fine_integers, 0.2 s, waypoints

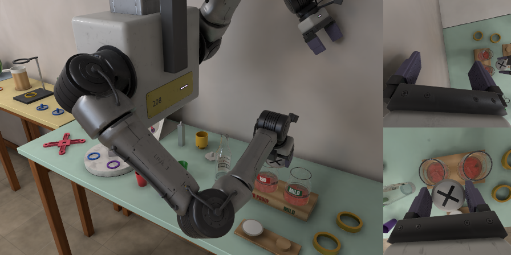R 344 203 196, 1 47 -88, 100 -2 0, 65. L 380 469 509, 67 2 -75, -26 -93 -26, 94. Base. Camera 556 -615 749, -48 73 -48, 84 55 -1
34382,20279,19633,-19699,-19331,-4927,6508,38048,46903,50901,-27540,5167,-10457,9400,0,0,0

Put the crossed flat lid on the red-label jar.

32067,20198,19835,-19407,-19614,-4820,6206,38042,46899,50900,-27535,5167,-10465,9400,-11,0,0
